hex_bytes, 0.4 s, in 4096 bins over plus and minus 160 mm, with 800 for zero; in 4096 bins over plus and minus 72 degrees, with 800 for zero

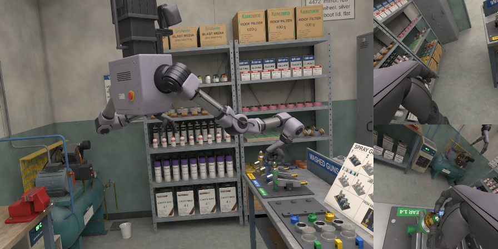R 416 442 1509, 2 100 -1, -85 2 52, 13, tips 16 27 109, 23 66 109, 5 44 74, -11 40 66, -27 38 59. L -141 300 1962, 0 100 0, -76 0 -65, 96, tips 15 12 123, 26 -105 124, 5 -106 125, -16 -106 122, -40 -102 103. Base. Camera 583, -1 13 99, 100 8 0

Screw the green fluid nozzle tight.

7F37FB80480080182DF3080082C8007FF7C3800800800800800800800800800800800800800800800800000800800800800800800800800800800800800800800800800800800
